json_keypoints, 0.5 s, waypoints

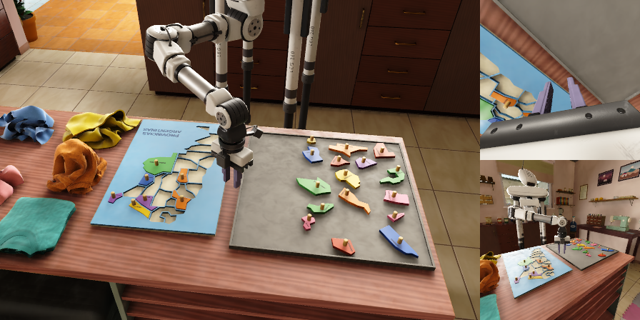R 757 196 849, 0 -1 -100, 28 96 -1, 28. Base. Camera 1524 566 1631, -70 -32 -64, -41 91 1
{"arm": {"points": [756.9, 196.8, 968.7, 750.4, 172.7, 848.8, 763.8, 219.1, 848.5]}, "base": [0.0, 0.0, 0.000]}

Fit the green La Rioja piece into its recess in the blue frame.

{"arm": {"points": [719.9, 382.7, 969.0, 717.8, 359.1, 848.9, 722.1, 407.2, 849.1]}, "base": [-0.1, -0.1, 0.000]}
